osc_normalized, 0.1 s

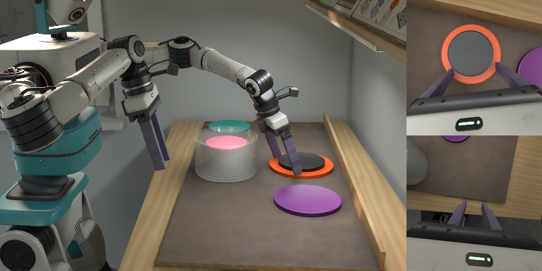R 375 -240 171, 25 0 -97, 0 -100 0, 46. L 677 107 38, 32 13 -94, 39 -92 0, 128. Base. Camera 597 -1339 603, -11 94 -32, 99 11 -2

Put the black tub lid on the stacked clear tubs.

[0.000, 0.000, 0.000, 0.000, 0.000, 0.000, 0.29, 0.000, 0.000, 0.000, 0.000, 0.000, 0.000, -1.00, 0.000, 0.000, 0.000]
